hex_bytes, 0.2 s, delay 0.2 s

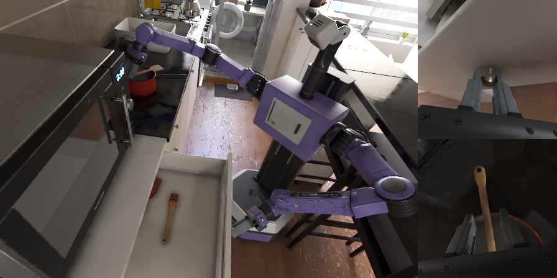R -328 569 996, -40 82 -41, -72 0 69, 40. L 184 792 346, -82 39 -41, 3 75 66, 21. Camera 856, 8 69 72, 99 -12 0

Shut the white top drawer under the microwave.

882801640800800800495800800800800800800FFF
